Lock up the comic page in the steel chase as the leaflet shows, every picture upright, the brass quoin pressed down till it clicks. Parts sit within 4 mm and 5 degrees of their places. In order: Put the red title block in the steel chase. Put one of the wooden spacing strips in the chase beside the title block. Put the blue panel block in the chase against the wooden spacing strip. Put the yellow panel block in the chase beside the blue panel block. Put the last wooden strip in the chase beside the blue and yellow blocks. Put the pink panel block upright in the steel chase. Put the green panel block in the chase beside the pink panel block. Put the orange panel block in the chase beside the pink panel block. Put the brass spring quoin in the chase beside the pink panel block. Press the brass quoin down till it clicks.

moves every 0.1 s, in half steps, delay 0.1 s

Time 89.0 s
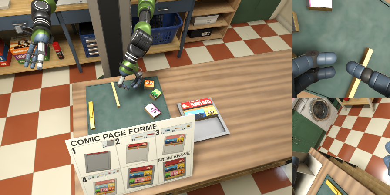C556 R398634378481556419431551552126t500425646i512574647m488574647e398607518 L488675384506597475416491447013t500515630i512485631m488485631e510615492

L409530510550532479500
L447530505544518482500
L477522502528506489500
hold
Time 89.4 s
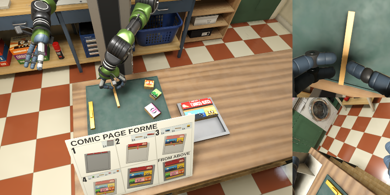C556 R398634377481556419431551552126t500425646i512574647m488574647e398607518 L471680386515599500407514467013t500515630i512485631m488485631e508617474

hold
L502500504502500501500
hold
L500500500
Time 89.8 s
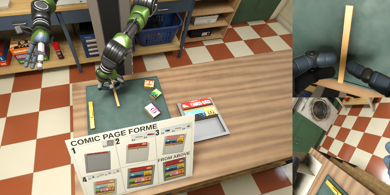C556 R398634378481556419431551552126t500425646i512574647m488574647e398607518 L470682387517598506407518469013t500515630i512485631m488485631e506616470

L500500500
L502508501
L502520504
L502530504
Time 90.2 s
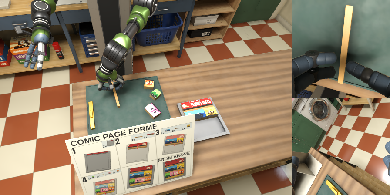C556 R398634377481556419431551552126t500425646i512574647m488574647e398607518 L470682387517598506407518469013t500515630i512485631m488485631e506616470

L502536504
L503536502
L503536502499502502500
L503530502
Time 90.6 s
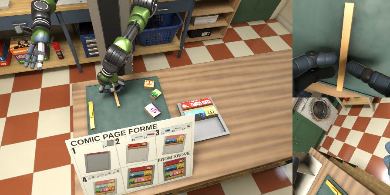C556 R398634377481556419431551552126t500425646i512574647m488574647e398607518 L471688387517598506407518469013t500515630i512485631m488485631e506616469

L501524503
hold
L501506503
hold
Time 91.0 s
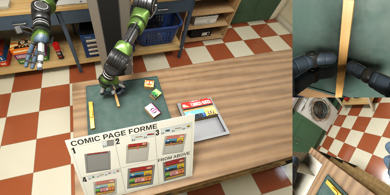C556 R398634377481556419431551552126t500425646i512574647m488574647e398607518 L471693387516599506406517470013t500515630i512485631m488485631e506616469

L502500501
hold
Lt500495500i500505500m500505500
hold
Lt500495500i500505500m500506500
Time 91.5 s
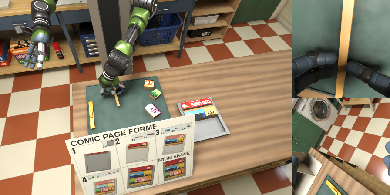C556 R398634377481556419431551552126t500425646i512574647m488574647e398607518 L471693387516599506406517470012t500514630i512486631m488486631e506616469

Lt500497500m500506500
Lt500498498i500502498m500502498
Lt500496497i500503498m500503497
hold
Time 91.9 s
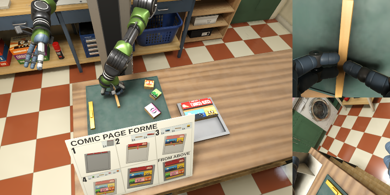C556 R398634377481556419431551552126t500425646i512574647m488574647e398607518 L471693387516599506406517470005t500511630i512489632m488490632e506616469

Lt500496498i500504498m500504498
L499498502
L501496503
L502492501t500495498i500505498m500505498
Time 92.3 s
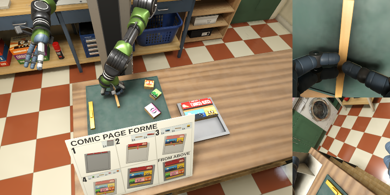C556 R398634377481556419431551552126t500425646i512574647m488574647e398607518 L471693387516599506406517470003t500510628i512490631m488490631e506616469

L504476500497498501500
L513458498492496502500t500493496m500505497
L541442490472484511500
L574434482452472520500t500492495i500506497m500506497
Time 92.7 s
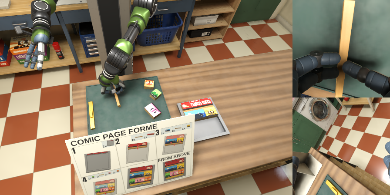C556 R398634377481556419431551552126t500425646i512574647m488574647e398607518 L472689387516599504407516468003t500510629i512490631m488490631e507617471

L611438472443458524500
L633446467443446524500t500491494
L646460458452440520500
L648470455459436517500t500490493i500507496m500507496
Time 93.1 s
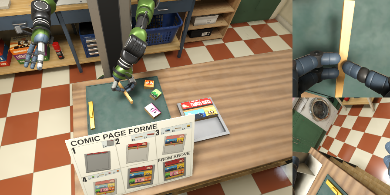C556 R398634378481556419431551552126t500425646i512574647m488574647e398607518 L487679381505597478415492448003t500510629i512490631m488490631e509615488

L650480451468436513500
L650486451474436512500
L653494451481438512500
L653496451485440512500
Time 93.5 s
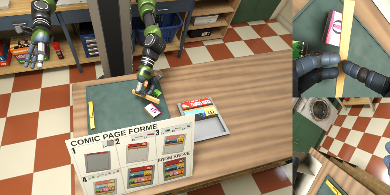C556 R398634378481556419431551552126t500425646i512574647m488574647e398607518 L513674373507591460442471424003t500510629i512490631m488490631e504615492

L654500449493442512500
L652504448503442511500
L652508448512444512500
L651510445521446515500
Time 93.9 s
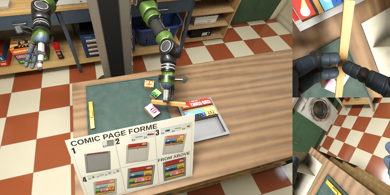C556 R398634378481556419431551552126t500425646i512574647m488574647e398607518 L539674364514590459474463411003t500510629i512490631m488490631e505616481

L651516445535450519500
L650522444546454524500
L636528450553460525500
L619530456553466525500
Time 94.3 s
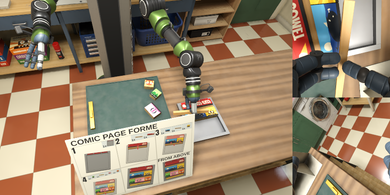C556 R398634378481556419431551552126t500425646i512574647m488574647e398607518 L565678354512597480505480402003t500510629i512490631m488490631e516615458

L586532471547474522500
L553534483540484520500
L521526496527492514500
L504512500515496507500
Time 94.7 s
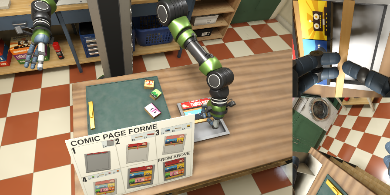C556 R398634377481556419431551552126t500425646i512574647m488574647e398606518 L582684348499599511523511403003t500510629i512490631m488490631e535601430

hold
L496498502
hold
hold
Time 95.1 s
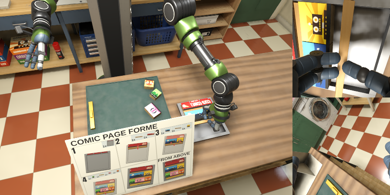C556 R398634378481556419431551552126t500425646i512574647m488574647e398606518 L583686348495598517524518405003t500510629i512490631m488490631e538597424

hold
hold
L496498502
hold
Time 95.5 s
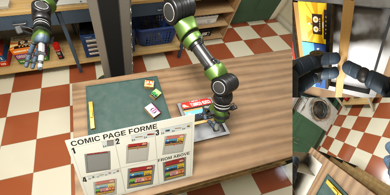C556 R398634377481556419431551552126t500425646i512574647m488574647e398606518 L583686348496598517524518404003t500510629i512490631m488490631e538597424

hold
hold
L499496506499500502500
L499498509
L499504509499500497500
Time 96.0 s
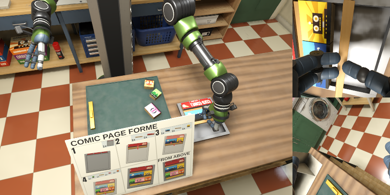C556 R398634377481556419431551552126t500425646i512574647m488574647e398606518 L582686349495598517524518404003t500510629i512490631m488490631e538597425

L497510505501500491500
L495516504503500488500
L494516501503500488500
L494512501
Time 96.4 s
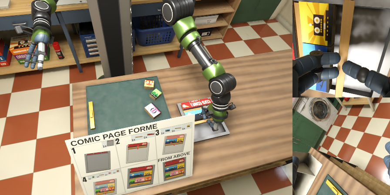C556 R398634377481556419431551552126t500425646i512574647m488574647e398606518 L582688349499598517524517405003t500510629i512490631m488490631e537598425

L493506500500500496500
hold
L494502501500500500500
L497504501498500503500
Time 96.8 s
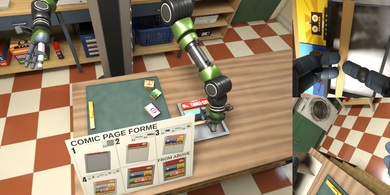C556 R398634377481556419431551552126t500425646i512574647m488574647e398606518 L581690349502598518525517405003t500510629i512490631m488490631e536598425

L497508501498500508500
L499508502496500510500
L501510503498500511500
L501510503498500508500
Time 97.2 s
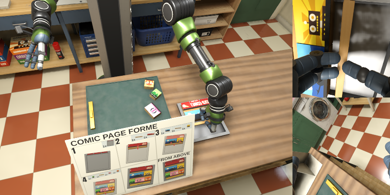C556 R398634377481556419431551552126t500425646i512574647m488574647e398606518 L581691349500598517524517405003t500510629i512490631m488490631e538597424

L501508503499500506500
hold
hold
Lt500489492m500506497
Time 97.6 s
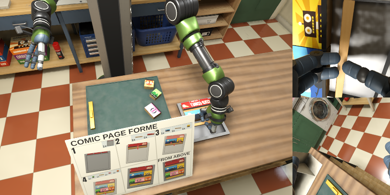C556 R398634377481556419431551552126t500425646i512574647m488574647e398606518 L582693349495598516524517404003t500510629i512490631m488490631e540594422

hold
hold
L499496502t500495496i500504498m500504498
Lt500500501i500501500m500501500
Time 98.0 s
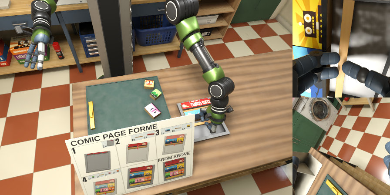C556 R398634377481556419431551552126t500425646i512574647m488574647e398606518 L582693349495598516524517404003t500510629i512490631m488490631e540594422

L499494502t500502501i500499500m500499500
L498492503t500503501i500497500m500497500
L498488503t500506500i500495500m500494500
L496484502498500499500t500506500i500495500
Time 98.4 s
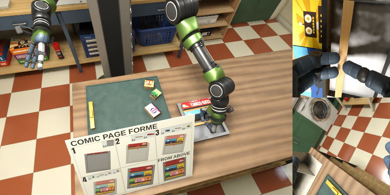C556 R398634377481556419431551552126t500425646i512574647m488574647e398606518 L582693349494598516524517404005t500511629i512489631m488489631e540594422

L493474503492506498500
L488462504484514492500
L474456512467536482500m500499499
L462452516453558473500
